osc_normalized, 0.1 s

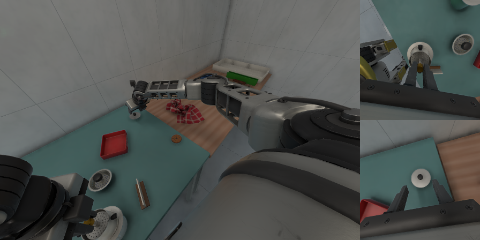R 668 -191 84, 59 9 -80, 15 -99 0, 58. L 256 85 167, -1 0 -100, 90 -44 -1, 14. Base. Camera 104 -52 510, 56 -45 -70, -63 -78 0

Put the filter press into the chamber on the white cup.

[0.000, 0.000, 0.000, 0.000, 0.000, 0.000, -0.06, 0.000, 0.000, -0.063, 0.000, 0.000, 0.000, 0.87, 0.000, 0.000, 0.000]
